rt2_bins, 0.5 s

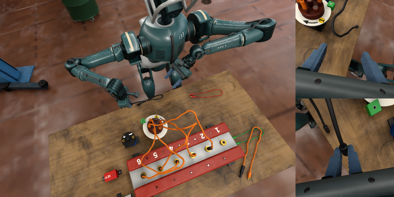R 306 -330 962, 6 12 -99, 96 -26 2, 13. L 284 -61 1020, 14 -69 -71, -98 -17 -3, 70. Base. Camera 664 -287 1711, -43 9 -90, 34 94 -7

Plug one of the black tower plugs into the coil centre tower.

0 140 165 166 195 111 127 255 128 128 128 128 128 128 94 128 128 128
